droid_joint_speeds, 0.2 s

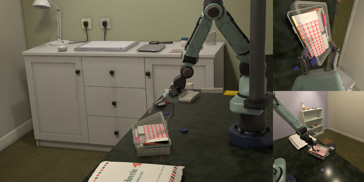R joints -61 32 -46 141 -26 -19 -95, 311 164 117, 46 28 -84, 72 44 54, 63. Camera -415 1633 701, 47 -84 -28, -88 -47 -6

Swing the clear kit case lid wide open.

[-0.04, -0.19, -0.05, -0.80, 0.09, 1.36, 0.31, 0.35]
